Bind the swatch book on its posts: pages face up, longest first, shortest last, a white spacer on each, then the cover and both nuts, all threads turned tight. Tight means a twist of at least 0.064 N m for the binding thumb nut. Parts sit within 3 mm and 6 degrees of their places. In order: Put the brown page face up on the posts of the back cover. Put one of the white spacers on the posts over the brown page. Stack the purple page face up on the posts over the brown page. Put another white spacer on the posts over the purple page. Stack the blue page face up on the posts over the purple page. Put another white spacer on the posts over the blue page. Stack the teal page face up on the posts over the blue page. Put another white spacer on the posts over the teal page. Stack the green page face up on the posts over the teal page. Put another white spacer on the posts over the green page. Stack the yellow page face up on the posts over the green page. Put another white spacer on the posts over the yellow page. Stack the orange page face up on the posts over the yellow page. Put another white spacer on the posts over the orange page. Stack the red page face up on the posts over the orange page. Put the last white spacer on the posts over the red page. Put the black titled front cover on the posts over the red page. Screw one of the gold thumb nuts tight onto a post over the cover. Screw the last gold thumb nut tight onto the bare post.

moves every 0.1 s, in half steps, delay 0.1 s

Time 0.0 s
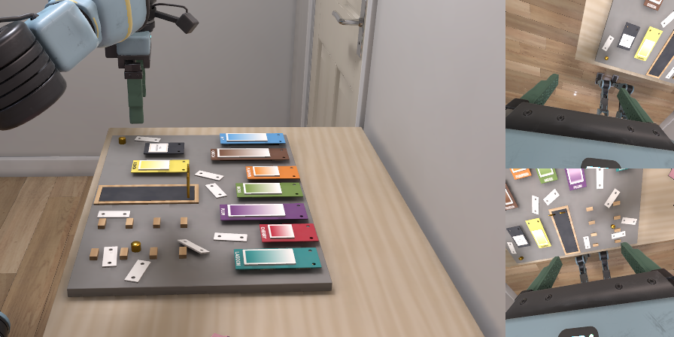C526 R458594497501600501511500401110e433558427 L426586599499600500512500401110e357546631

hold
B505498500
B517494500
B532489500
B541485499
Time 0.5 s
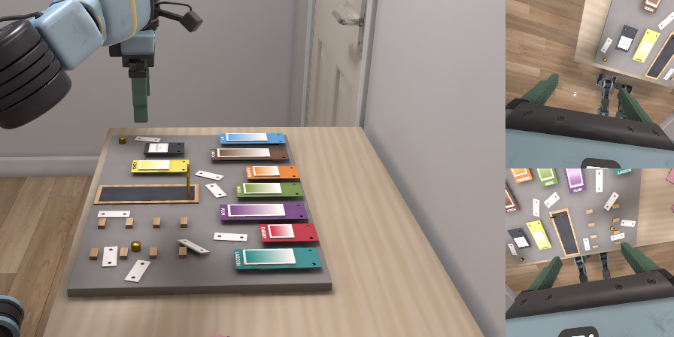C526 R464593496501600500511500401110e441558425 L432586598500600500512500401110e364546630

B541485499
B532488500
B515494500
hold
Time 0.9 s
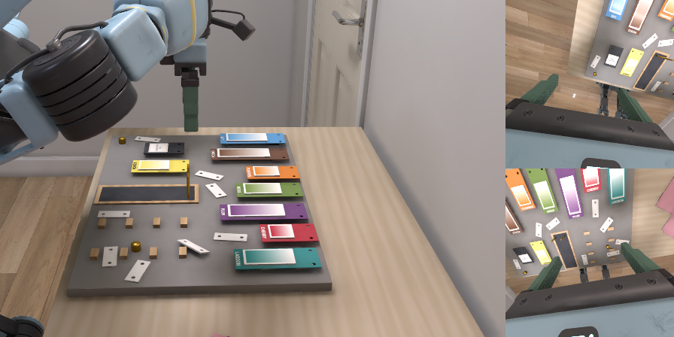C526 R480594492500600501511501401110e455558422 L448586594499600500512500401110e379546626

hold
hold
hold
hold
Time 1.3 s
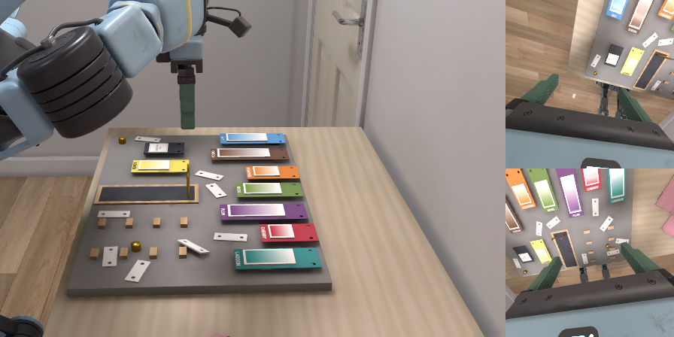C526 R478594492501600501511500401110e454558422 L446586594499600500512500401110e378546626

hold
hold
hold
hold
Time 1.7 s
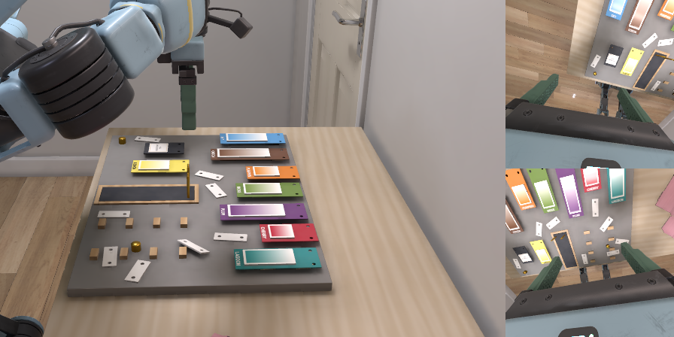C526 R478594492501600501511500401110e454558422 L446586594499600500512500401110e378546626

hold
L500500503
L499500508499498498500
L499498516498494497500
L499498521496492495500e483506508
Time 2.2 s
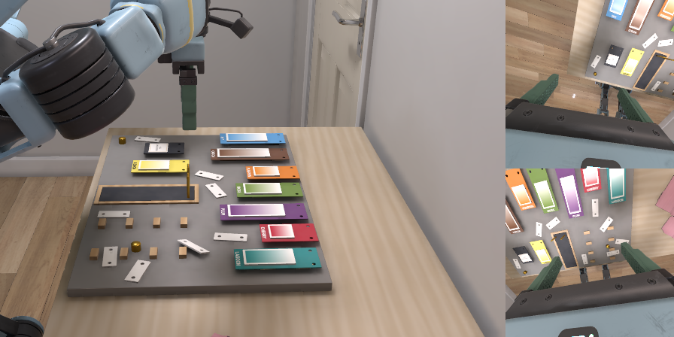C526 R478594492501600501511501401110e454558422 L446586596500600499514499401110e377547627

L498498527498492494500e479508509
L497498532497490492500e476514511
L498500540494488492500e474518515
L497502545494486492500e471522518
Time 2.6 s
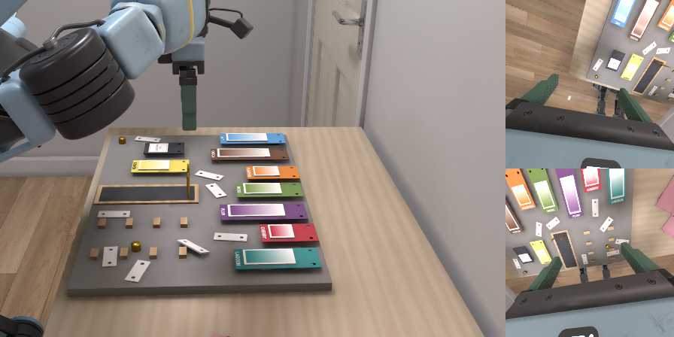C526 R478594492501600501511501401110e454558422 L446586603506600496521495402110e372550630

L495506549493486491500e469526519
L495508552491484489500e466532519
L493510553491484489500e467536520
L494516555490484490500e469542522
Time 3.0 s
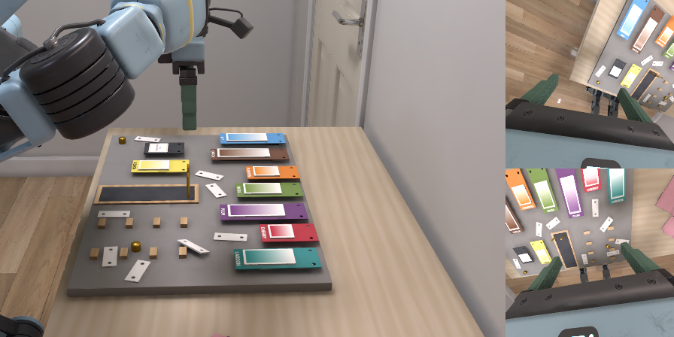C526 R478594492501600501511501401110e454558422 L445587613513599491530488405110e365557634

L496522554487484490500e472546522
L499528551487484490500e476552521
L502532549487486490500e477556520
L505538546486488488500e485560519
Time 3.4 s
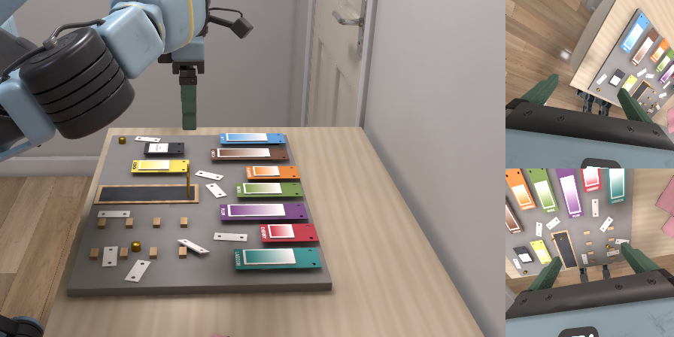C526 R478594492501600501511501401110e454558422 L444592624522596484540476411110e359568639

L512544539484488489500e489566519
L518548529485490491500e501568517
L524552522485494491500e508566514
L533552513485496491500e517566512
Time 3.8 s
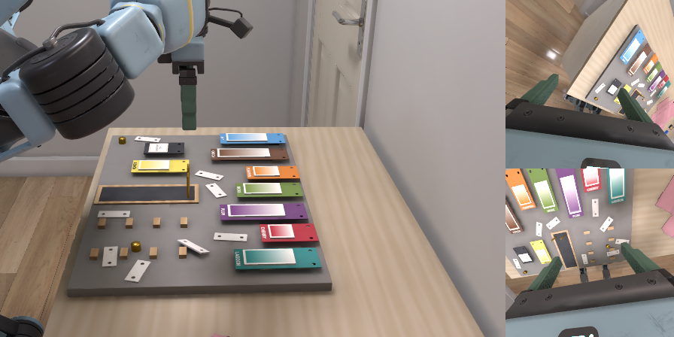C526 R478594492501600501511501401110e454558422 L448603632532591474544461419110e359583642

L540554502487498493500e527564512
L548552490488500494500
L554554478489504499500e549560505
L557556469491508502500e560556499
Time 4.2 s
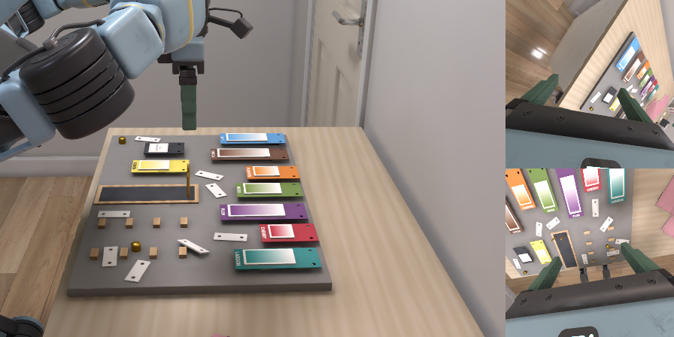C526 R478594492501600501511500401110e454558422 L457614631536587466542452423110e367596644

L563552457494510502500e574550494
L567546446497512502500e577542488
L569538439500514503500e579528484
L569530432505516504500e585516480
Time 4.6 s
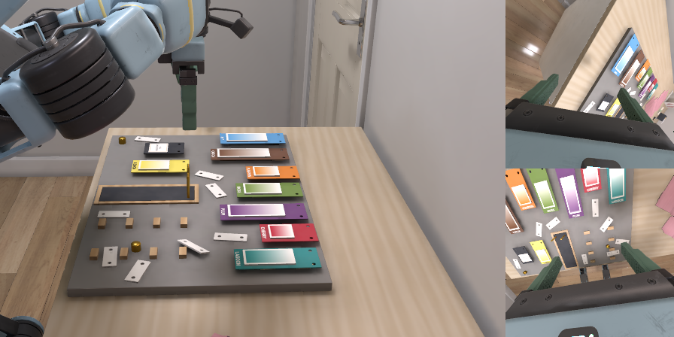C526 R478594492501600501511500401110e454558422 L473625619530586459535450421110e384605641

L568520427510518503500e584506475
L565510424512518503500e585496470
L562502424516518501500e583486466
L559494426520518500500e580474463
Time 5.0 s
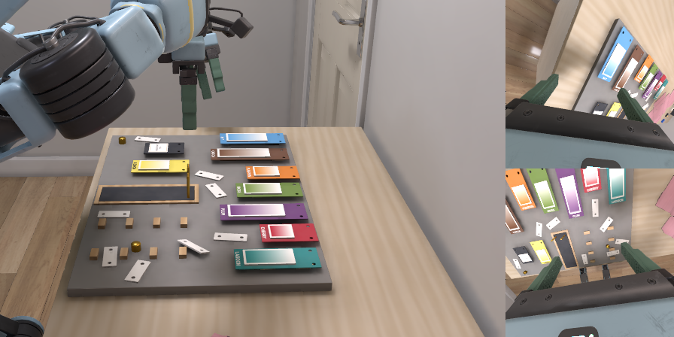C526 R478594492501600501511500401110e454558422 L485628604523590462526457414110e403605635

L553488431522516498500e572470462
L549484432522514498500e571464458
L542484437522514503500e567462453
L534484443521512507500e560466451
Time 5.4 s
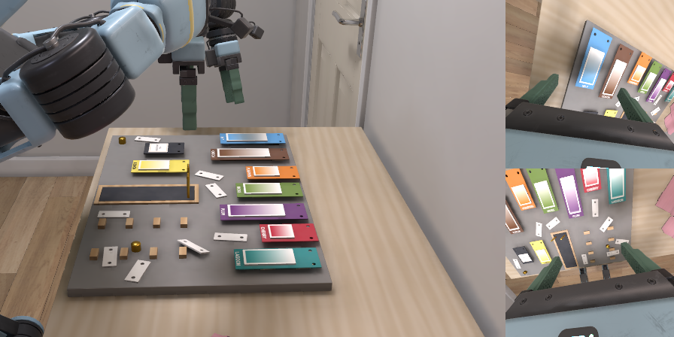C526 R478594492501600501511500401110e454558422 L497626589519595475515472405110e419597625

L526486449516508511500
L520490454511506511500
L515490458511504511500
L511490461513504510500
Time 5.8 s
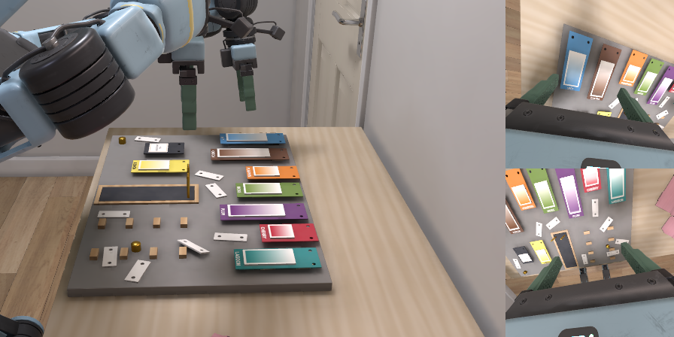C526 R478594492501600501511500401110e454558422 L502623579510598485511484402110e430592614

L509488463512504509500
L507488467511504507500
L506488472511502507500
L504490476509502505500
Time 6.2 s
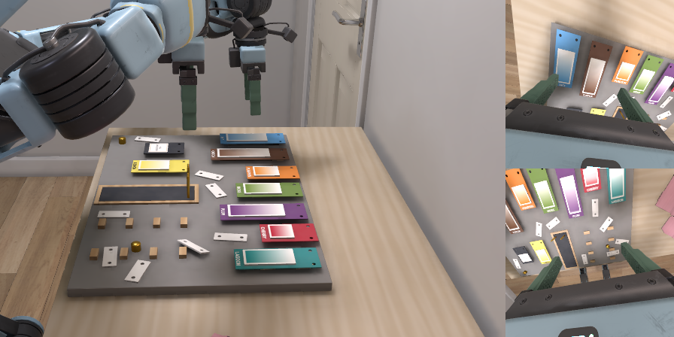C526 R478594492501600501511500401110e454558422 L504620571504600494509494401110e437589605

L503492480506502505500
L502492486505502504500
L500494490504500502500
L499496493503500500500
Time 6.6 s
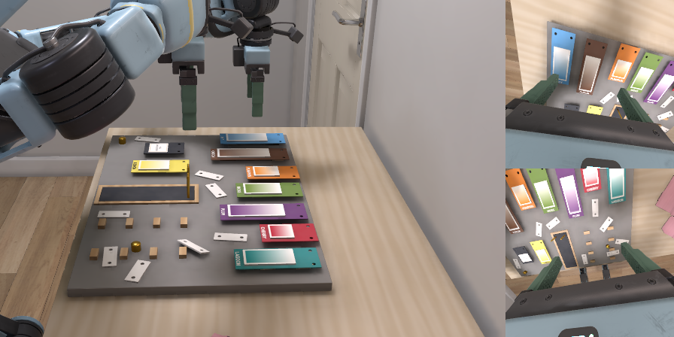C526 R478594492501600501511500401110e454558422 L505618567500600499507499400110e439587601

hold
hold
R487520490500500500460 L511520501500500500460
R470542478500500500460 L525542503500500500460
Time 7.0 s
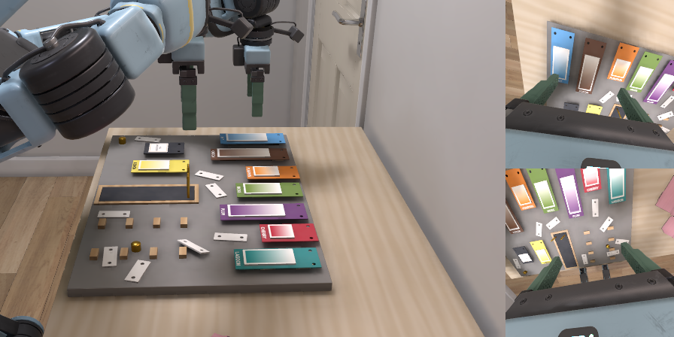C526 R477595492501600501511500401104e454558420 L506619567500600500508500400110e440587600

R459562466500498500461 L537562502500500500460
R451572460 L541568504500500500470e513524475
R444578457500498503500 L532560503e514516476
R444578457e493532445 L522540503
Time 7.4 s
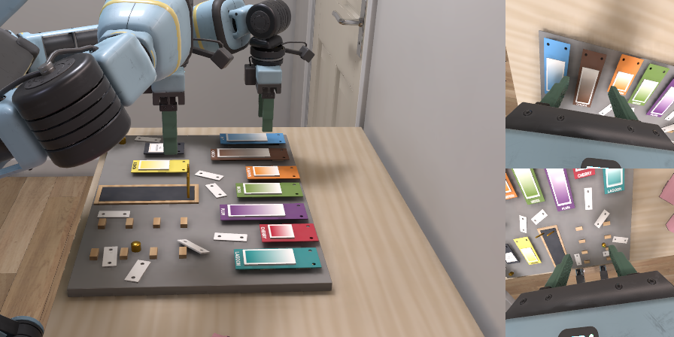C526 R467610483501600501513501401065e454565408 L513633567500600500507500400065e443592595

R444580457e491530449 L511520501
R444576457498498501500
R444578457 L500502500
R449572461
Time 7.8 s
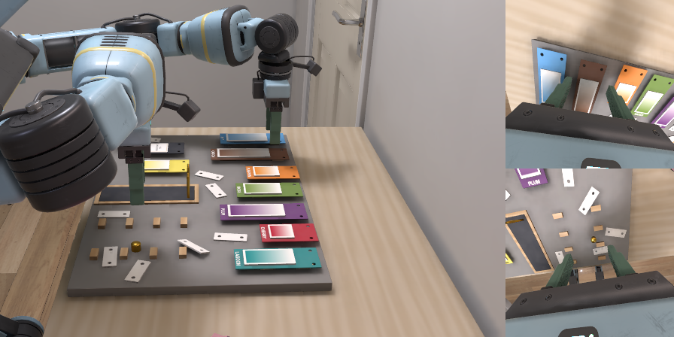C526 R456626475500600500514500401065e452572398 L515635567500600500507500400065e443592594

R460558468
R471540479
R484520489
hold
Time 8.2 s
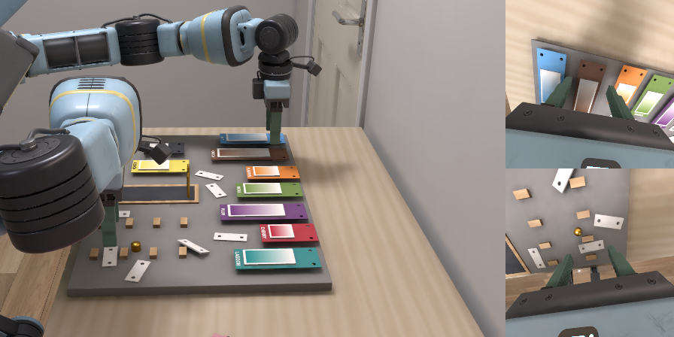C526 R448637469500600500514500401065e451577393 L515635567500600500507500400065e443592594

hold
hold
L499518498
L499536498
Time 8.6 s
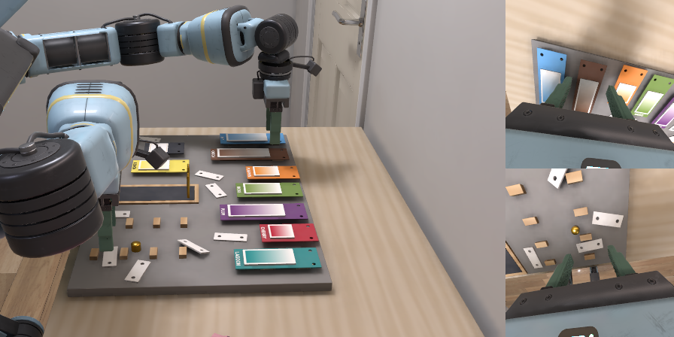C526 R448637469500600500514500401065e451577393 L515637567500600500507500400065e443593594

L499540498
L500534500
L498528501
L497522500500502500500
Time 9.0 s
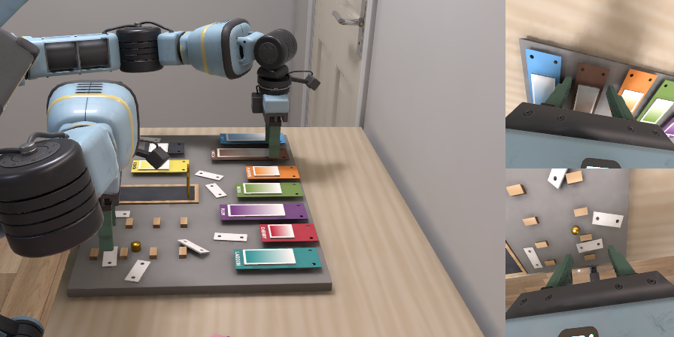C526 R448637469500600500514500401065e451577393 L514645567500600500507500400065e443597595

L499512498
hold
hold
L500500500500500500483
hold
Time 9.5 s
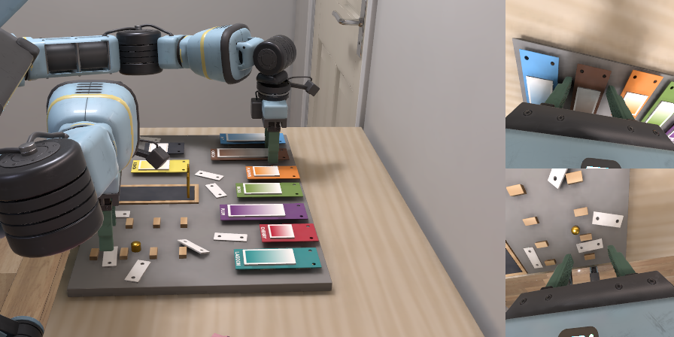C526 R448637469500600500514500401065e451577393 L514646567500600500506500400065e443598595

hold
hold
hold
hold
L496478498500500500490
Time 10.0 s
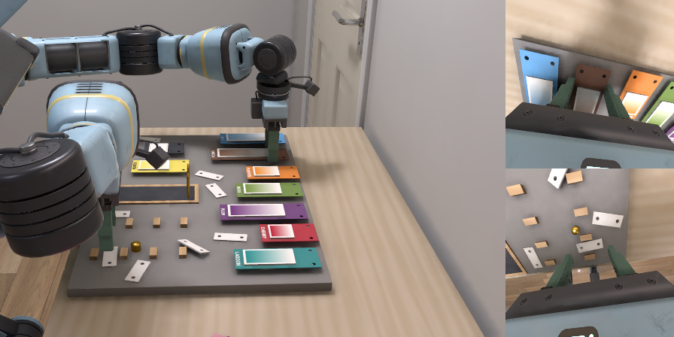C526 R448637469500600500514500401065e451577393 L514646567500600500506500400055e443598595

L487458490
L462458471
L435472452
L424478445e480496536
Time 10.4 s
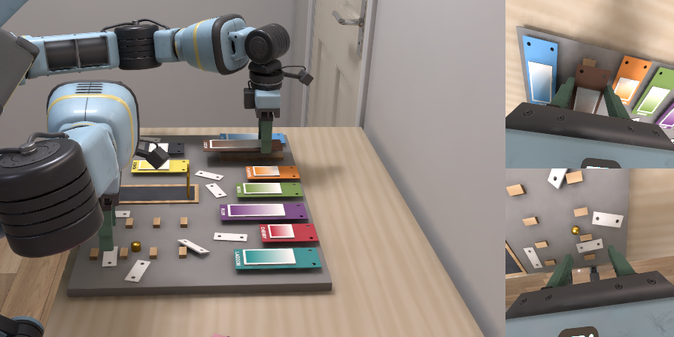C526 R448637469500600500514500401065e451577393 L507638561501600500506500400055e440596599

L423480443
L422480442498498501500
L422482442
L425480442500500500500e493476511
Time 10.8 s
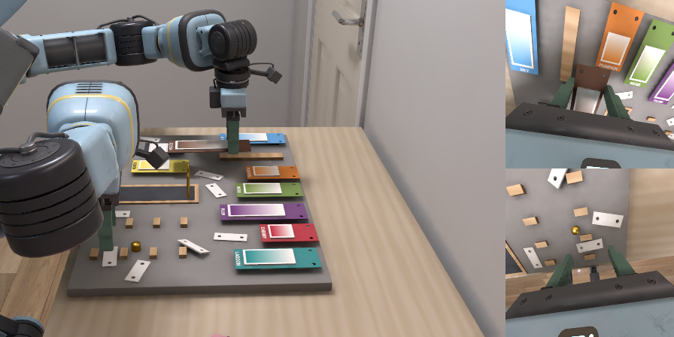C526 R448637469500600500514500401065e451577393 L490634549501600500507500400055e438596604

Re498494501 L428482447e495470506
L444484457e500480497
L461490469
L481496485
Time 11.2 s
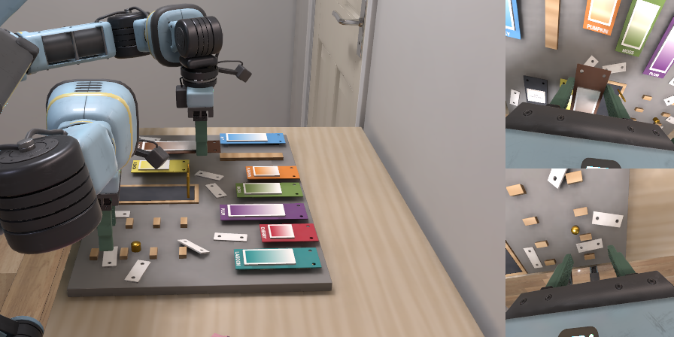C526 R448637469500600500514500401065e451576393 L477630539501600500507500400055e438591604

hold
hold
R500500500
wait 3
R500506500 L488502479
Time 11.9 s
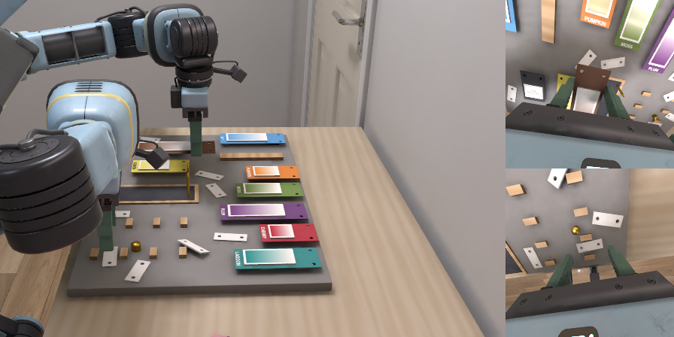C526 R448637469500600500514500401065e451577393 L477630539501600500507500400055e438591604

R502510499 L475506458
R502514499 L468508446
R502516499 L466508443498502501500
R500518500 L472506451
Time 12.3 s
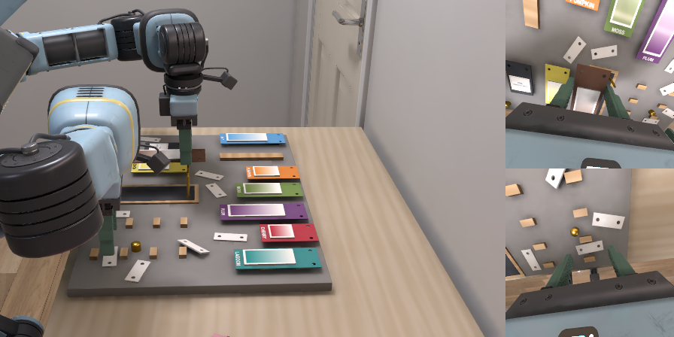C526 R448640469500600500514500401065e451578393 L470632528501600500506500400055e441592598

R500518500 L478504462
R501514502 L488506479
R501512502 L497508492
R500512500 L500512500
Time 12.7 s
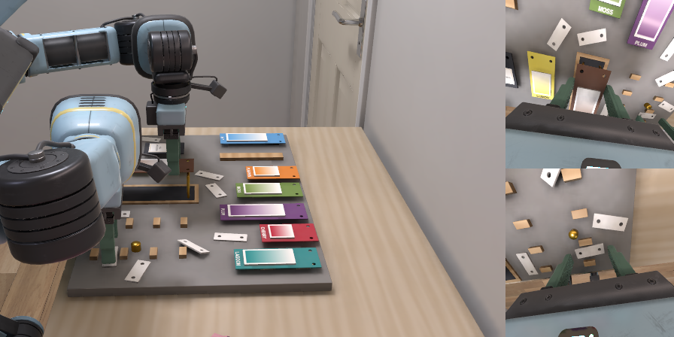C526 R448643469500600500514500401065e452580393 L467634523500600500506499400055e443593595

R500510500 L501518502
R502508499 L501526502
R502506499 L500532500
R500506500 L500536500
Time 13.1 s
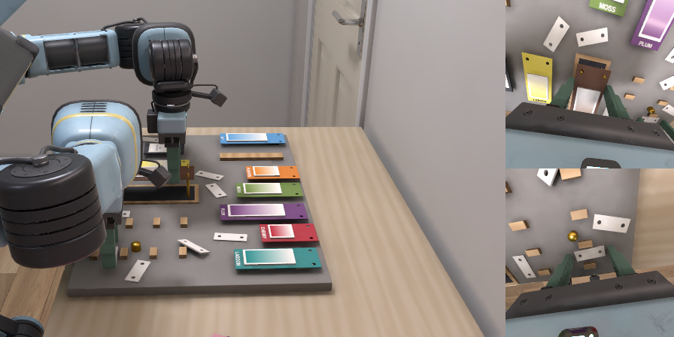C526 R448645469500600500514500401065e452581393 L467640523500600500506500400055e442596595

R500508500 L500538500e498514504
R500508500 L500534500
R500506500 L500526500
L500516500
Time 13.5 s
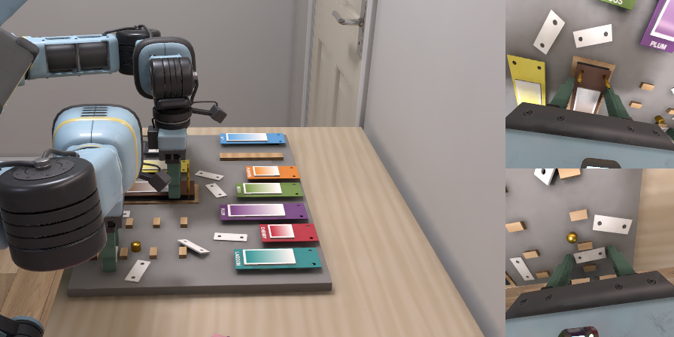C526 R448646469500600500514500401064e452582393 L467646523500600499506499400055e442599596

hold
hold
R500502500498500501484 L500500500500500500510
hold
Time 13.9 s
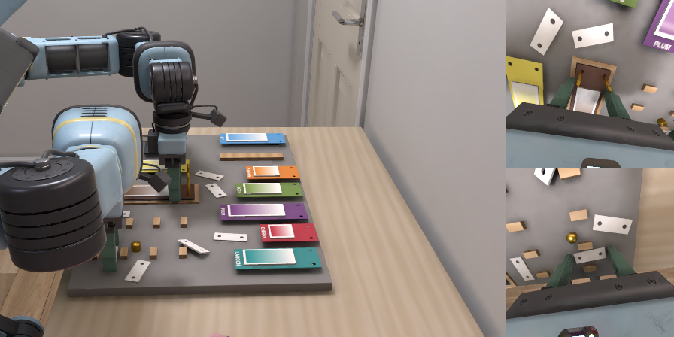C526 R448646469500600500514500401058e452582393 L467646523501600500506499400065e442599596

hold
hold
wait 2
R501476502500500500490 L501472502
R507454512e499468508 L504442505
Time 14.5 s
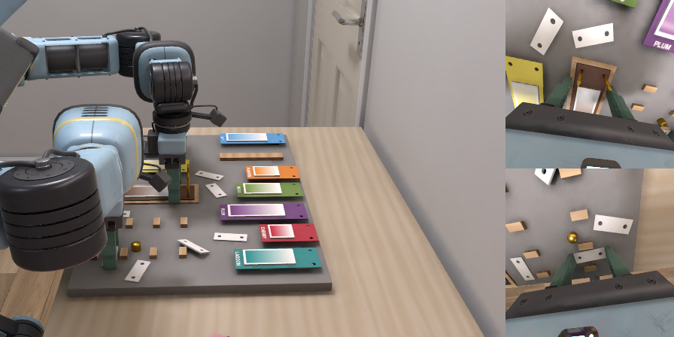C526 R449645469500600500514500401055e452581393 L467644523500600500506499400065e442599596

R523452543 L512418519
R539464573499502498500 L523412536e491446515
R547472590499504498500 L540428558e479436532
R548476592 L553454575e475456537
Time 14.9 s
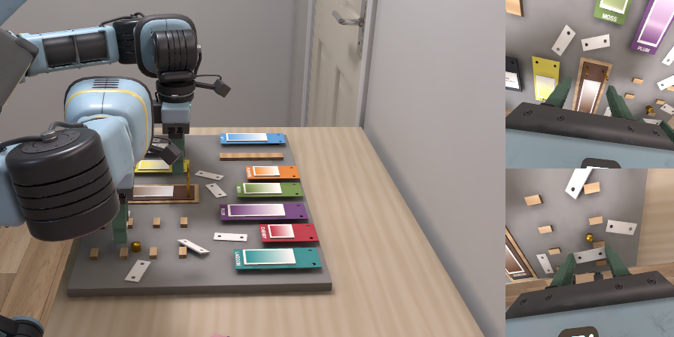C526 R456636483500600499512499401055e457575407 L473627531500600499506499400065e440587599

R549478593500504497500 L560480585
R549480593 L564500589
R549478593502502499500 L565508591
R549480593503504498500e506492589 L564510592500498500500
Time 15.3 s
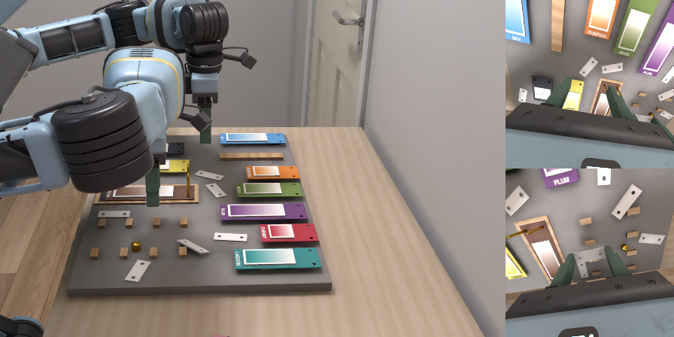C526 R465632501500600499510499401055e461574428 L485625547500600499506499400065e436587606

R550486590e500492591 L563512591
R546492586500502497500 L563514588
R538498569 L564516589
R527502548 L563518588e507500492
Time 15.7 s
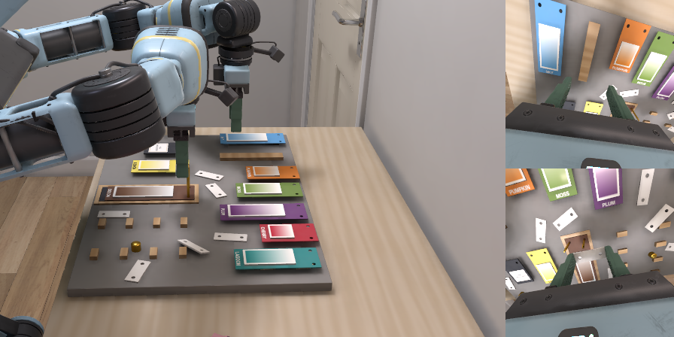C526 R475629520501600499508499400055e461574447 L499628567500600499507499400065e435589608

R514502522 L559530583e510502487
L556540576
R502500499 L541542557
L529534538
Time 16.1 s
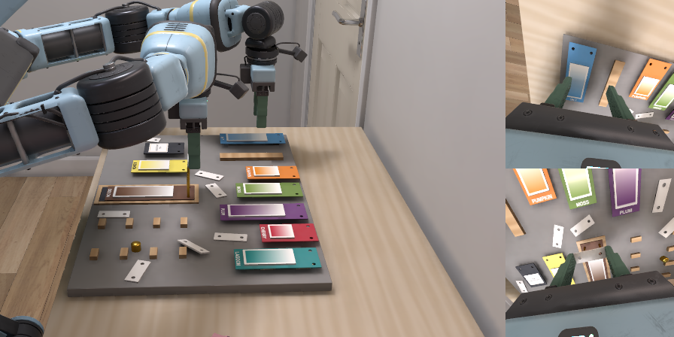C526 R478629524502600500508500400055e460574450 L511635585500600499507499400065e437590605

L516520518
hold
hold
hold
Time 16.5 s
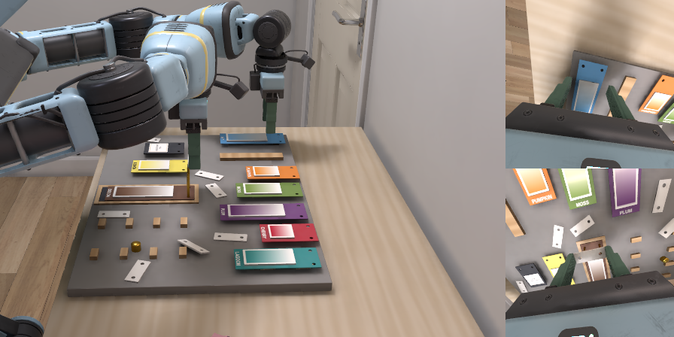C526 R478629524502600500508500400055e460574450 L514638588500600499507499400065e438592603

hold
R489506496500502503500
R482510493501502507500
R486512495499502506500
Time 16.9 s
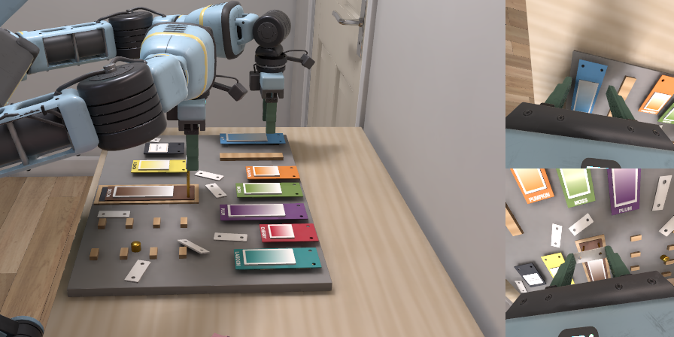C526 R476630523499600500507500400055e461575449 L514638588500600499507499400065e438591603

R494510499
R497514500
R500518500
R500526500
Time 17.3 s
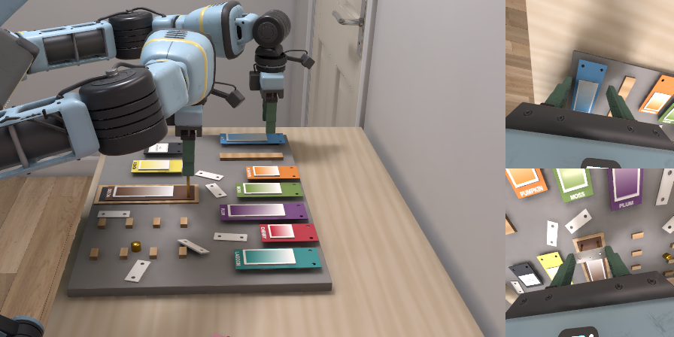C526 R475634523498600499507499400055e461577449 L514638588500600499507499400065e438591603

R500532500
R500536500
R500538500
R500534500
